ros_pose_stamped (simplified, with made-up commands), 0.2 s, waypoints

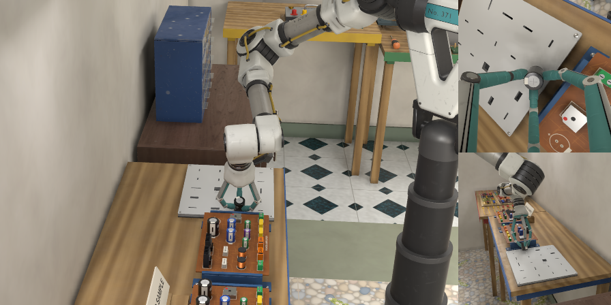R 289 -408 31, -34 -34 -88, 62 62 -48, 22, tips 0 -18 198, 13 12 199, -15 6 199. Base. Camera 1445 791 1033, -61 -65 -45, -74 67 2
pose: {position: {x: 0.2887, y: -0.4083, z: 0.0311}, orientation: {x: -0.369, y: -0.896, z: 0.229, w: 0.096}}
gripper: {position: 0.0217}
thumb: {thumb_x: 0.0000, thumb_y: -0.0181, thumb_z: 0.1976}
index: {index_x: 0.0126, index_y: 0.0123, index_z: 0.1990}
middle: {middle_x: -0.0147, middle_y: 0.0064, middle_z: 0.1994}
base: {forward: 0.0000, left: 0.0000, turn_left: 0.000}

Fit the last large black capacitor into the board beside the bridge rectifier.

pose: {position: {x: 0.2907, y: -0.4048, z: 0.0392}, orientation: {x: -0.371, y: -0.899, z: 0.215, w: 0.088}}
gripper: {position: 0.0534}
thumb: {thumb_x: 0.0000, thumb_y: 0.0206, thumb_z: 0.1798}
index: {index_x: -0.0331, index_y: -0.0193, index_z: 0.1689}
middle: {middle_x: 0.0344, middle_y: -0.0199, middle_z: 0.1682}
base: {forward: 0.0002, left: 0.0001, turn_left: 0.000}
